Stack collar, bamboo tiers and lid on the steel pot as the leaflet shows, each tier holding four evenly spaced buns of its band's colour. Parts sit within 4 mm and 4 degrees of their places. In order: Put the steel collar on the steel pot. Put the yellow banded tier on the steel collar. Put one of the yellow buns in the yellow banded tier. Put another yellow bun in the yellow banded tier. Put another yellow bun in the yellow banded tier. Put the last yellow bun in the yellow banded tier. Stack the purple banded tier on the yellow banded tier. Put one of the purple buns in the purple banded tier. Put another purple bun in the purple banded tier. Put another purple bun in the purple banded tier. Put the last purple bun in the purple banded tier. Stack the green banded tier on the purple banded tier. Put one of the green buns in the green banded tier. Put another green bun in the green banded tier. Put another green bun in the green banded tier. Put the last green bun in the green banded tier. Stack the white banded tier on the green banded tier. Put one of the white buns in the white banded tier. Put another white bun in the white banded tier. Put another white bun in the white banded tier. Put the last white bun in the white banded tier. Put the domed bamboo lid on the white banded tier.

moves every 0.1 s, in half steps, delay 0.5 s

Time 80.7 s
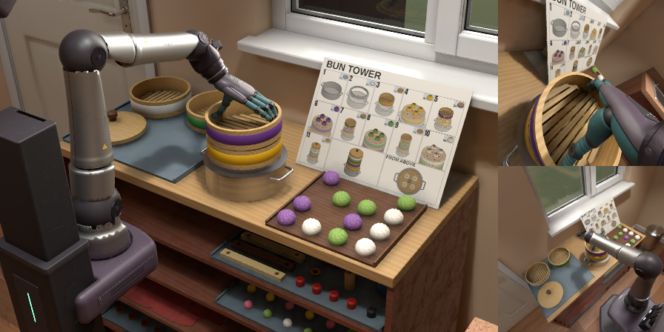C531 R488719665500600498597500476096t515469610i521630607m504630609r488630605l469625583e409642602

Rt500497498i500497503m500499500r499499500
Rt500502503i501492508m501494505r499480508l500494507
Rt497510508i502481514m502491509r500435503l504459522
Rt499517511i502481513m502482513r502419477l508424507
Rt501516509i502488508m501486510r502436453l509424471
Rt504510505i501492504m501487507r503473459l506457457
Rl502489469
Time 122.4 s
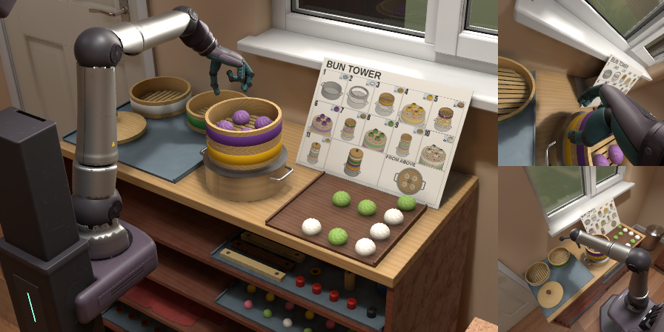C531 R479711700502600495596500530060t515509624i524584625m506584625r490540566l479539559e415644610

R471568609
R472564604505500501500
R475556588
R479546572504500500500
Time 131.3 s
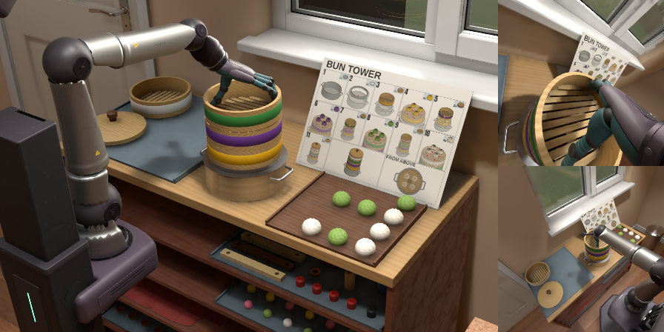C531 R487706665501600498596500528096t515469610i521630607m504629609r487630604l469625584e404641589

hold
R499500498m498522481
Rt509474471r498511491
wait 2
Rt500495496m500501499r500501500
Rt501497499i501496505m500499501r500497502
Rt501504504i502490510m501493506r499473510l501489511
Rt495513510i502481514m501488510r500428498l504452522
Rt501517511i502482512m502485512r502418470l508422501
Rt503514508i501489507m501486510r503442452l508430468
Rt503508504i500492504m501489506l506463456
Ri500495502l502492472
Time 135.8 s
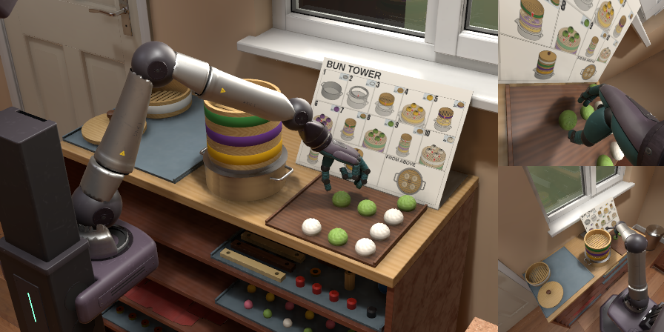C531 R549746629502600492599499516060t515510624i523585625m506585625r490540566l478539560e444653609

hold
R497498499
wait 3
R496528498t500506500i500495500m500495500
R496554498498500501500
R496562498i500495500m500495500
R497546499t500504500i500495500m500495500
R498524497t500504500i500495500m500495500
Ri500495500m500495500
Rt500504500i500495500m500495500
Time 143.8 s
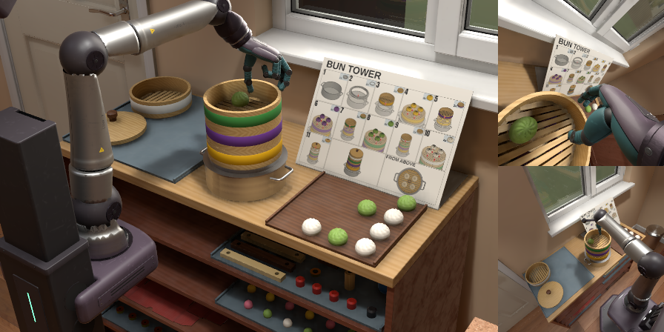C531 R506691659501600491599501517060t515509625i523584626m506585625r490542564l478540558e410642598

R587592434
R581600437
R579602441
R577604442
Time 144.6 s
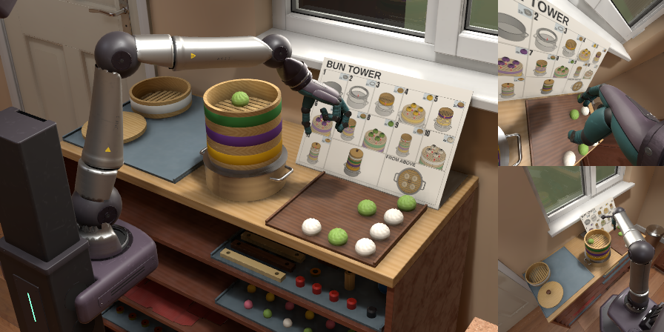C531 R537709636501600491599500517060t515509625i523584626m506585625r490540566l478539559e426645606

R557584455
R546570464502502499500
R528544477
hold
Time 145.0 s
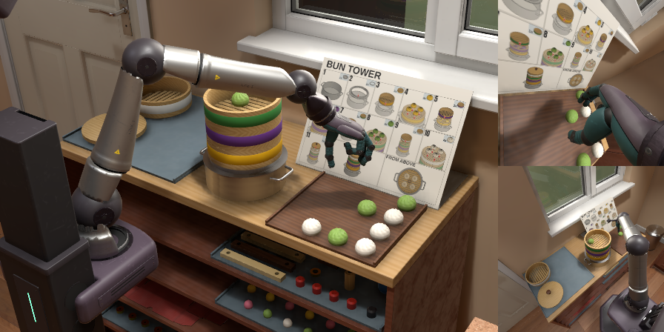C531 R552730626501600491599500517060t515509625i523584626m506585625r490540566l478539559e440650608

R502504496499500498500
hold
hold
hold
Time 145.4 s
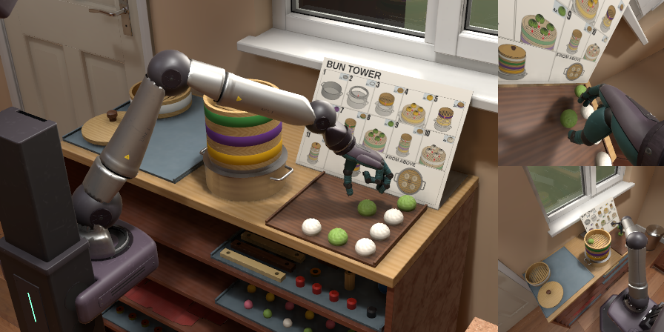C531 R561743619501600491599500517060t515509625i523584626m506585625r490540566l478539559e452657607

hold
hold
R497496502
hold
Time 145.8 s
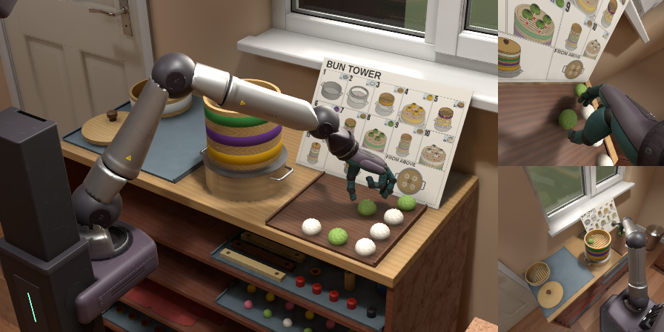C531 R563746618502600491599500516060t515509625i523584626m506585625r490540566l478539559e455659607

hold
R497498499
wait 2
R496528498t500504500i501496500m500495500
R496554498
R496564498i500496500m500495500
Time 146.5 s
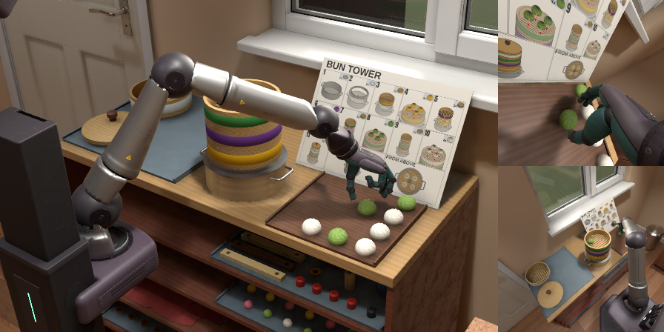C531 R563746618502600491599500516060t515509625i523584626m506585625r490540566l478539559e454659607

R499546498t500504500i500495500m500495500
R497524499t500504500i500495500m500495500
Rt500504500i500495500m500495500
Rt500504500i500494500m500495500
Rt500505500i500494500m500495500
Rt500500499i500494500m500495500
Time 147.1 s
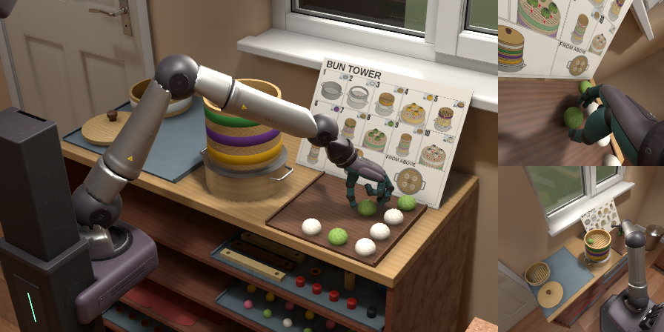C531 R562751618502600491599500516053t515512625i524581626m506580625r490540566l478539559e456660608

Rt500503499i500498499m500499499
Rt500507499i499498499m500499499r500500498l501500498
Rr500500497
R499484498t501508499i499497499m500498499l501500497
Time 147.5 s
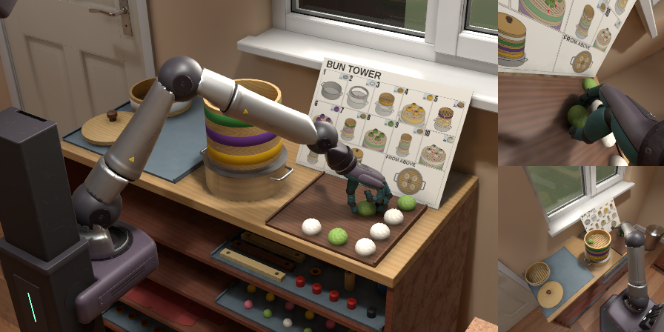C531 R562756618502600491599500516042t515517625i524574626m506574626r490540566l478539559e458661608

R496466500t501506499m500497499r500500497
R481442507r500500497l500500498
R462424515i500496500l500501498
R443410521
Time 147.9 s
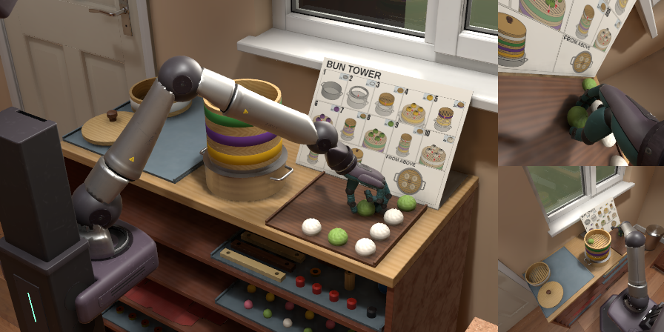C531 R562756618502600491599500516040t515517624i524572625m506572625r490540565l478539559e458661608

R432400526r499501498l500501499
R421396532
R415392533
R412392535
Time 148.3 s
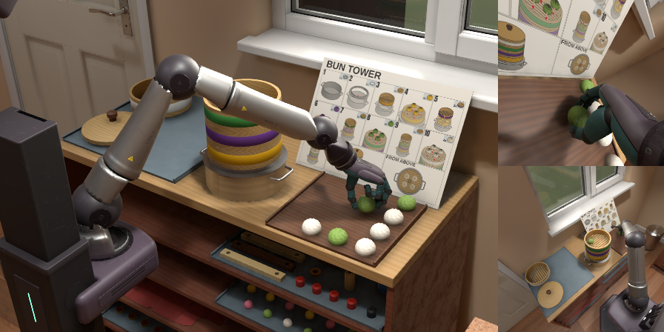C531 R562751618502600491599500516038t515519624i523572625m506572625r491540562l479539556e455659608

R412392535
R410394536
R408394537
R406396538
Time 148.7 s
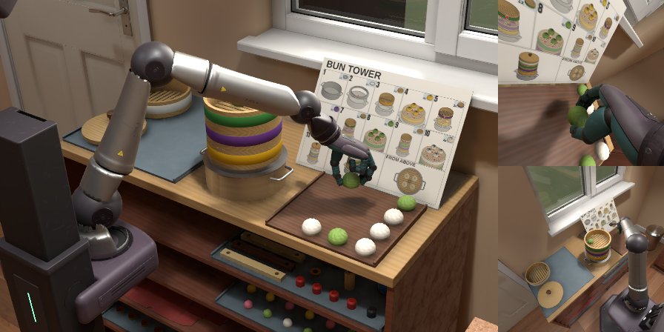C531 R551736623502600491599499516038t515519624i524572626m506571625r490541559l479540554e442651608

R405400539
R405406539
R404414542501500502500
R400430544
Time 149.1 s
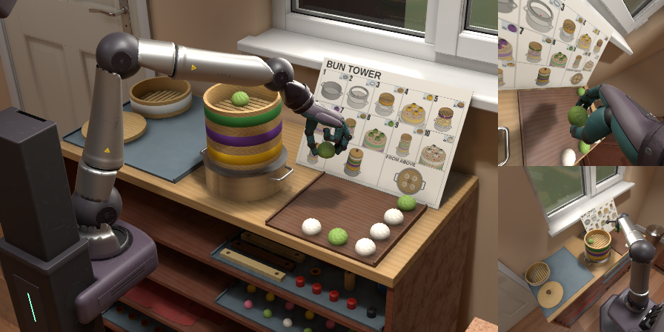C531 R537717629502600491599499516037t515519624i524571626m506571625r490541559l478541554e425645604

R400450546
R401474548
R405494548t500506500i500496499m500498500l500500499
R415508544
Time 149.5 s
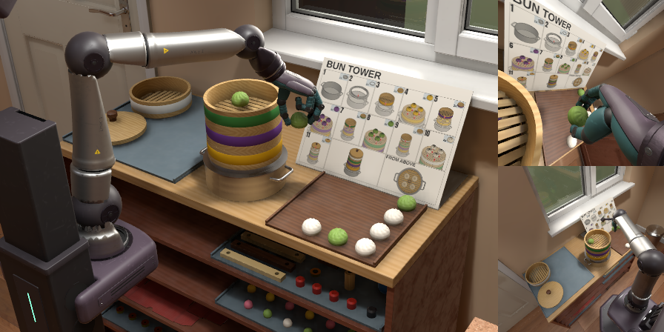C531 R521700636502600491599499516037t515519624i524571626m506571625r490541559l478541554e412641597

R429516536
R454512524
R476506511
hold
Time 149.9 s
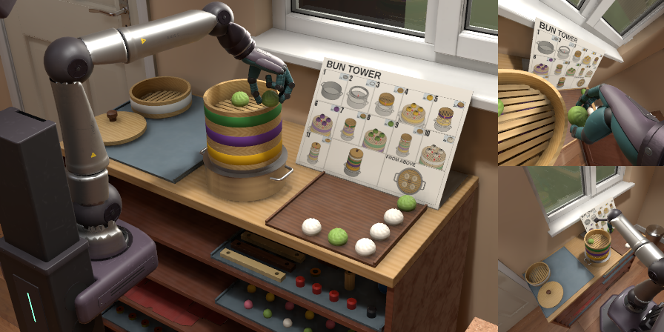C531 R504691644502600492599499516037t515519624i524571626m506571625r490541559l478541554e404641588

hold
hold
hold
hold
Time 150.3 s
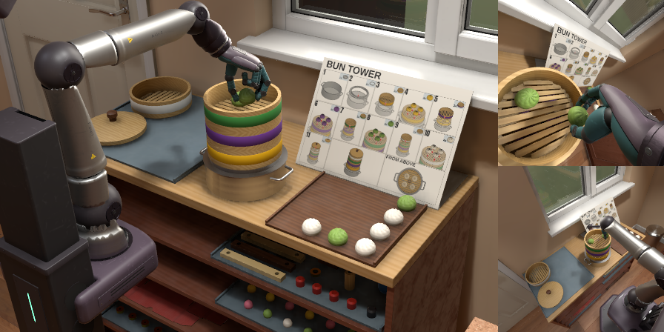C531 R492692650502600491599499516036t515520625i524571625m506571625r490541559l478541553e401641584

R502500499
R503502498
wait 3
R499524498
R500548500
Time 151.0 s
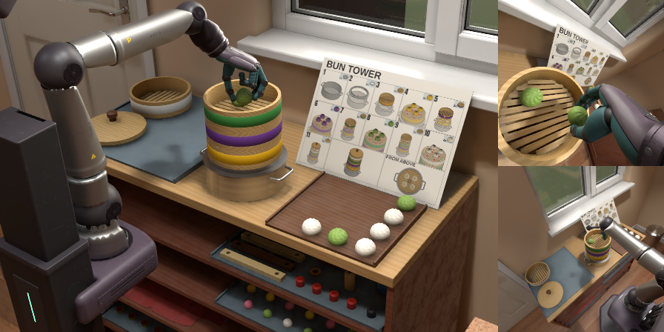C531 R490693651502600491599500516036t515520625i524570625m506571625r490541559l478541553e401641584

R500566500
R500564500
R499550498
R499534498
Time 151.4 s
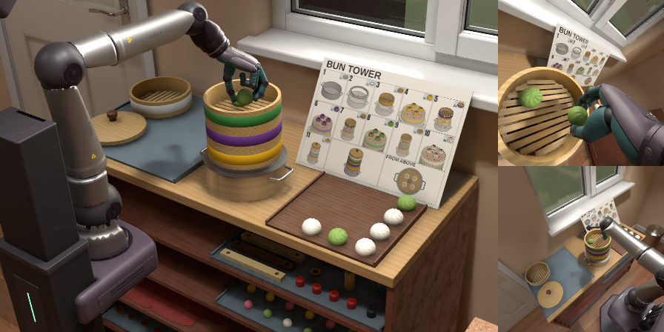C531 R491693651502600491599500516036t515520625i524570625m506571625r490541559l478541553e401641584

R499518498
hold
hold
hold
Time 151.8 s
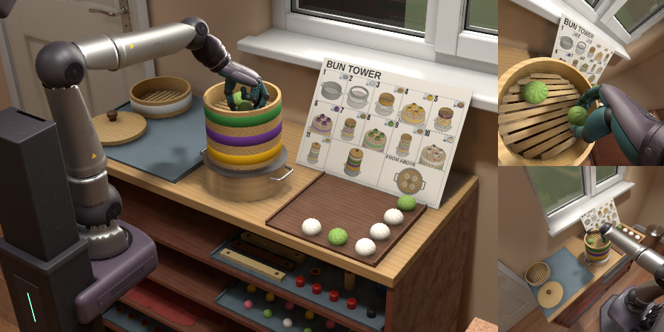C531 R491704651502600491599500516036t515520625i524570625m506571625r490541559l478541553e402641584

R501498497t500503500i500499500m500499500
R501496497t500499500i499500500m500500501
R501494497t500498500i500502500m500502500
R499490498t500496500i500504500m500504500
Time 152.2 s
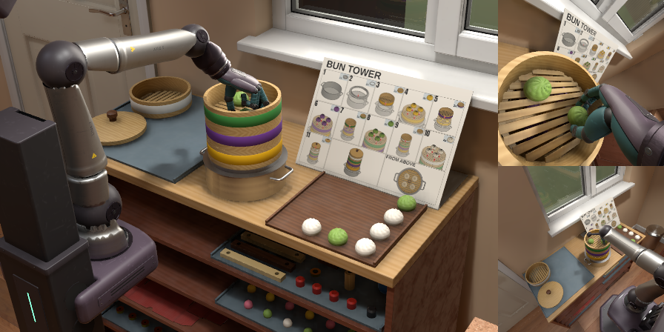C531 R490707651502600492599500516036t515520625i524570625m506571625r490541559l478541553e402641585

R499476498t500490500i500512500m500511500r500500502l500500501
R500460500i500512500m500512500r500499504l500500503
R506442503500498500500r500499504
R515432503500494500500t500498500i500503500r500499505l500500503
R537436497500492500500r500500502
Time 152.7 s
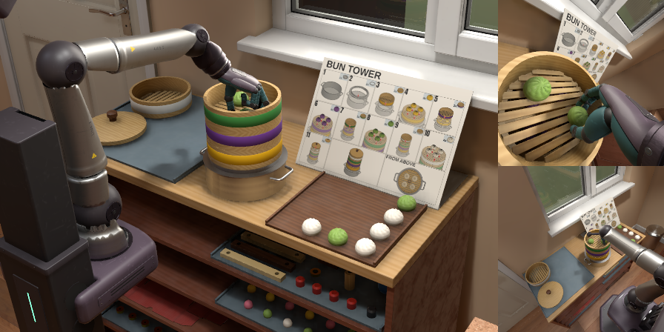C531 R491706651502600491599500516038t515518625i524571625m506571626r490541559l478541553e402641585

R557448486500490500500r500500502
R581470472500490500500r500500501l501500501
R596488463500488500500
R608508456500488500500r500500501
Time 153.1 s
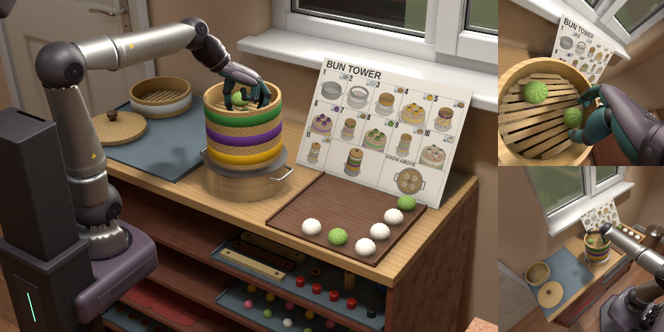C531 R491702651502600491599500516057t515510625i524583625m506582625r490541562l478540555e402641584

R615524455500488500500l500499501
R616540454502490499500
R617554455501490497500
R616566456501490497500l501500501
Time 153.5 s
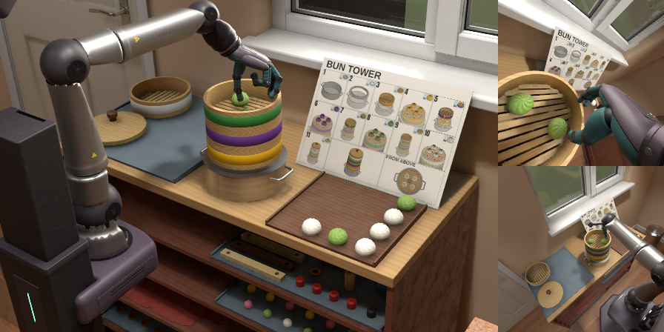C531 R499692650502600491598500522060t515509625i524584625m506584625r490540565l478540557e404641588

R613574460499490498500l501500501
R611578461500490500500
R611582464500490500500
R611582464502490499500
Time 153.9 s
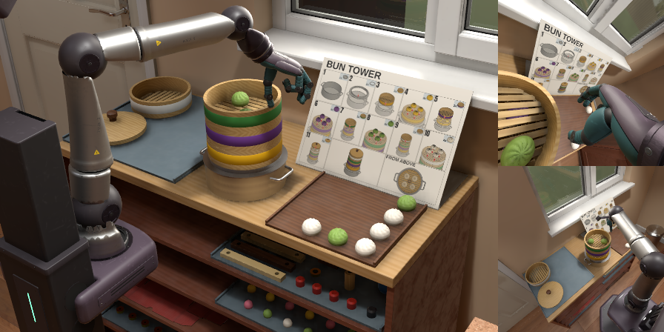C531 R518695643502600491596501528060t515509625i524584625m506584625r490540566l478540559e412641597

R609584465501490497500
R607584466501490497500
R607586466501490497500
R606586467502490499500
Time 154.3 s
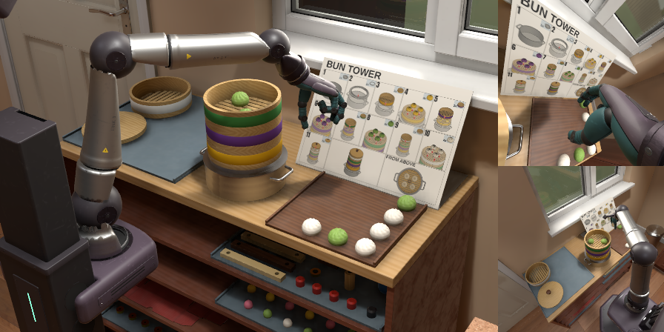C531 R537707636502600491594501534060t515509625i524584625m506584625r490540566l479539559e427645605

R603584466502490499500
R598578469502490499500
R590572471499492498500
R580564475499494498500
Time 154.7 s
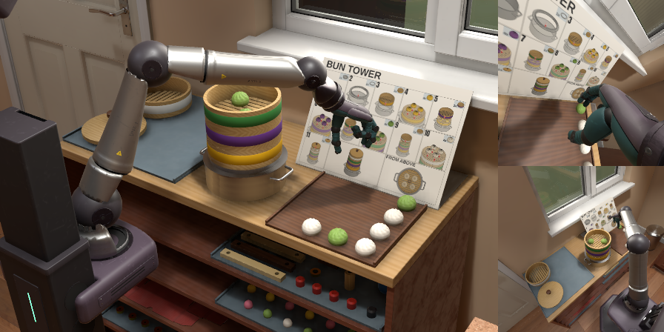C531 R556721631503600491592501540060t515509625i524584625m506584625r490540566l479539560e445653607

R564554479499494498500
R540534486
R518514492502498499500
hold
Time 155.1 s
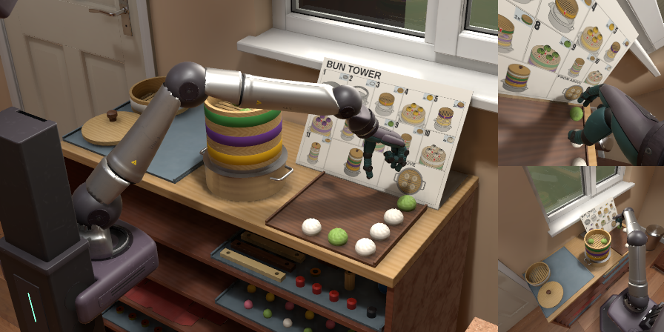C531 R575736625503600492589501545060t515509625i524584625m506584625r490540566l479539560e463665605

R500498500
hold
hold
R497526499t500504500i500495500m500495500
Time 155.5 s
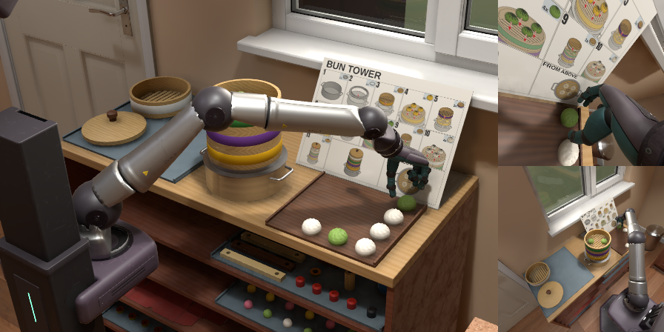C531 R586745622504600491588501548060t515509625i524584625m506584625r490540566l479539560e475678602

R498550501
R497560499i500495500m500495500
R497546499t500504500i500495500m500495500
R497524499i500495500m500495500
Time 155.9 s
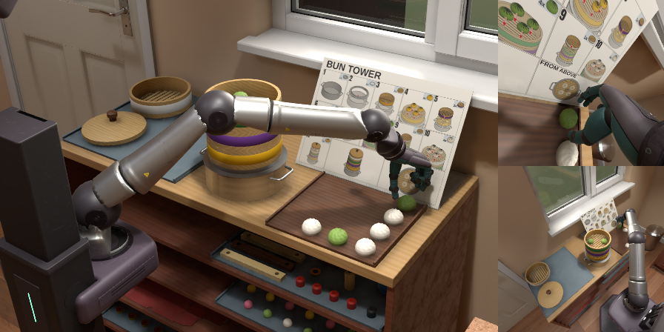C531 R588746621504600492587500549060t515509625i524584625m506584625r490540566l479539560e476679601

Rt500504500i500495500m500495500
Rt500504500i500495500m501495500
Rt500504500i500495500m501495500
Rt500500499i500499500m500495500
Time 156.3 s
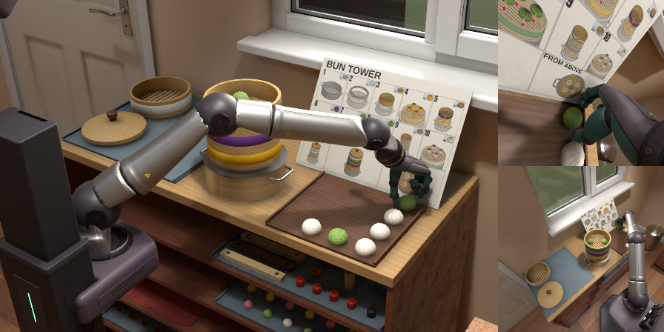C531 R588753621504600492587500549052t515512625i524580625m506580625r490540566l479539560e477681601

Rt500504499i499499499m500499499
Rt501508499i499498499m500499499r500500497l500500498
R497496499
R497482499i500497500m500498500r500500497l500500497
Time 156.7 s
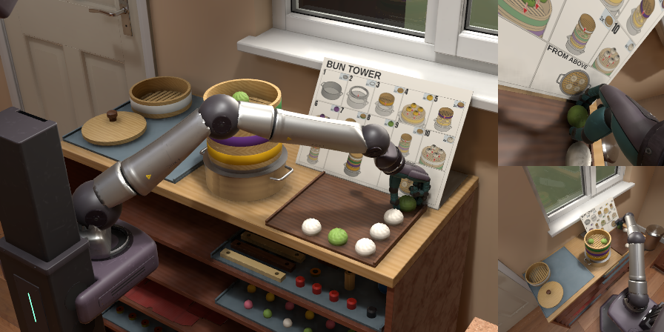C531 R588756621504600492587500549043t515516625i524574626m506574625r490540566l479539560e478682601

R496466500499498498500t500505500i500496500r500500497
R480446509499492498500m500497499r500500497l501501498
R460434519500484500500l501501498
R441426529500476500500t500507499i500495499m500496499r500501498l500501498
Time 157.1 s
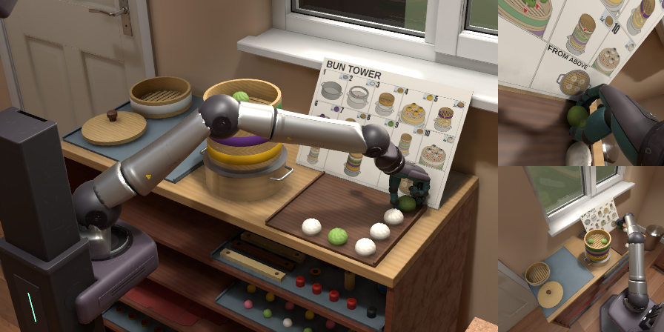C531 R588756621504600492587500549041t515517624i524573625m506572625r490540566l479539559e478682601

R428418535500470500500
R417416541500466500500
R410412545500464500500i499497500r500501499
R405412548501462502500
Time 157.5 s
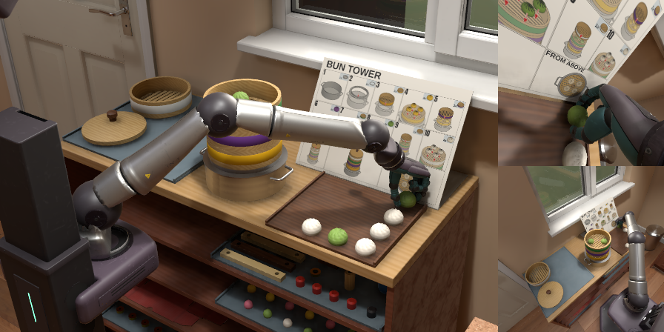C531 R587752622505600492587500550039t515518625i524572625m507572625r490540562l479540556e476680601

R403412549501460502500
R402412550500458500500
R401410548500458500500
R399410549500458500500
